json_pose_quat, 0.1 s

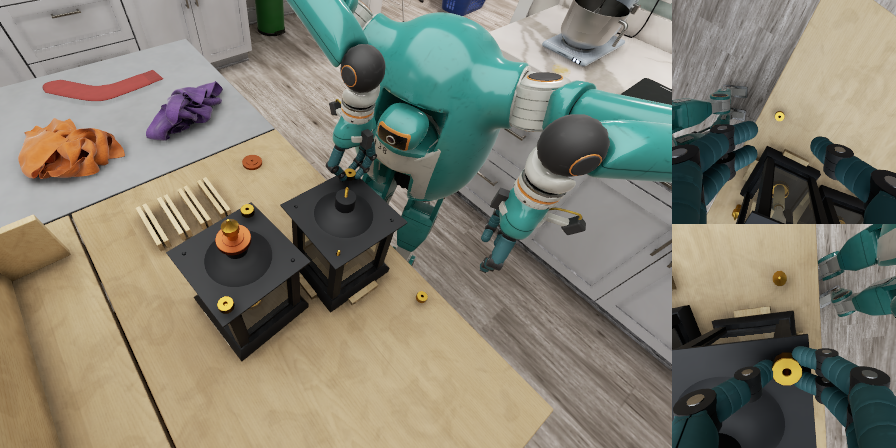R 333 -36 224, 0 0 -100, -91 41 0, 13, tips 0 -15 145, 12 15 146, -12 15 146. L 391 276 268, 0 0 -100, 99 10 0, 45, tips 0 31 145, 12 -30 147, -12 -31 147. Base. Camera 827 197 770, -53 -27 -80, -53 85 7
{"right": {"position": [0.333, -0.036, 0.224], "rotation": [0.003, -0.545, 0.838, 0.000], "gripper": 0.013, "thumb": [0.000, -0.015, 0.145], "index": [0.012, 0.015, 0.146], "middle": [-0.012, 0.015, 0.146]}, "left": {"position": [0.391, 0.276, 0.268], "rotation": [0.000, 0.669, 0.743, 0.000], "gripper": 0.045, "thumb": [0.000, 0.031, 0.145], "index": [0.012, -0.030, 0.147], "middle": [-0.012, -0.031, 0.147]}, "base": [0.000, 0.000, 0.000]}

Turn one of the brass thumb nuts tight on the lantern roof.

{"right": {"position": [0.333, -0.037, 0.225], "rotation": [0.004, -0.318, 0.948, 0.002], "gripper": 0.000, "thumb": [0.000, 0.006, 0.135], "index": [0.012, -0.002, 0.140], "middle": [-0.012, -0.001, 0.140]}, "left": {"thumb": [0.000, 0.032, 0.145]}}
